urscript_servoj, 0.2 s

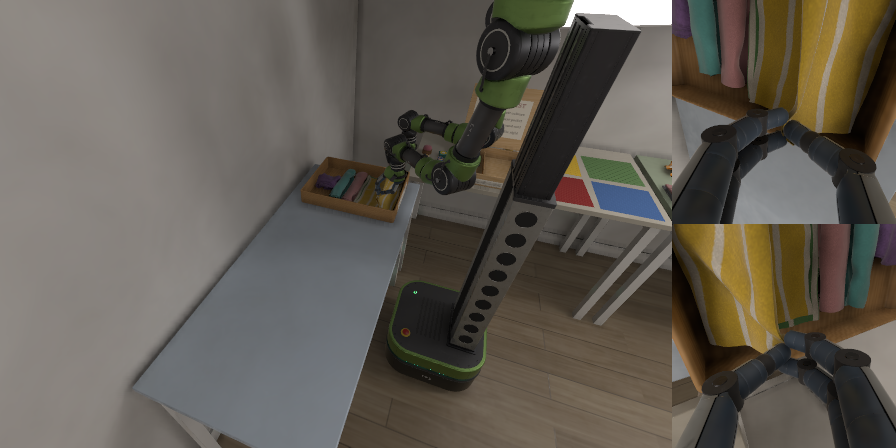R joints 22 -11 99 -5 -99 -22, 404 -334 927, 46 0 -89, 89 0 46, 0, tips 0 -3 145, 12 9 147, -12 0 143. L joints -48 6 80 9 -95 48, 404 -88 926, 47 0 -89, -89 0 -47, 0, tips 0 8 144, 12 -5 146, -12 -3 146. Torso joints 844. Base. Camera 168 1074 1760, 27 -70 -66, -93 -36 0
servoj([0.3812, -0.1998, 1.7276, -0.0792, -1.7266, -0.3849]) # right
rq_move(255) # right
set_thumb([0.000, -0.003, 0.145]) # right
set_index([0.012, 0.009, 0.147]) # right
set_middle([-0.012, 0.000, 0.143]) # right
servoj([-0.8303, 0.1057, 1.4010, 0.1581, -1.6494, 0.8325]) # left
rq_move(255) # left
set_thumb([0.000, 0.008, 0.144]) # left
set_index([0.012, -0.005, 0.146]) # left
set_middle([-0.012, -0.003, 0.146]) # left
set_torso([0.844])
set_base([0.000, 0.000, 0.0000])

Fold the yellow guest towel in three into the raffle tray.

servoj([0.3499, -0.1261, 1.6021, -0.0817, -1.6918, -0.3496]) # right
set_thumb([0.000, 0.022, 0.129]) # right
set_index([0.012, -0.015, 0.136]) # right
set_middle([-0.012, -0.012, 0.137]) # right
servoj([-0.7847, 0.1690, 1.2638, 0.1658, -1.5946, 0.7758]) # left
set_thumb([0.000, -0.016, 0.130]) # left
set_index([0.012, 0.015, 0.135]) # left
set_middle([-0.012, 0.015, 0.135]) # left
set_base([0.000, 0.000, -0.0001])
